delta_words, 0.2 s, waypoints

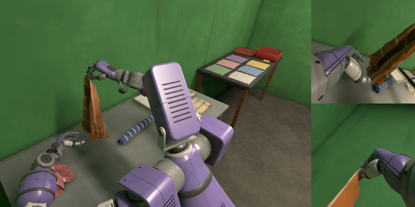R -290 381 771, -85 50 19, -48 -87 12, 0, tips 15 39 125, 21 50 126, 4 49 125, -12 47 122. L -353 678 671, 67 36 65, 69 0 -72, 53, tips 15 -13 125, 21 -81 126, 4 -81 125, -12 -82 121. Base. Camera 1702, 3 56 83, 100 -5 0

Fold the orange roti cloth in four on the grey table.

R right 0t504536482i497479490m501491495r500500500 L right 20 down 4 near 1 tipaway 1 ccw 3 tipright 1 open 1t500500500i500500500m500499500r500500500 B500500500
